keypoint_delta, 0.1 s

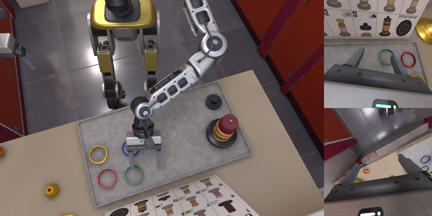R -452 647 417, 0 100 0, 100 0 4, 110. L -46 838 149, 4 71 -70, -100 0 -5, 76. Base. Camera 1738, 1 92 39, 100 -1 0

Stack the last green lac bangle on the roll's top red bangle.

R500500500500500500500500500 L469523484500500500500500500 B500500500
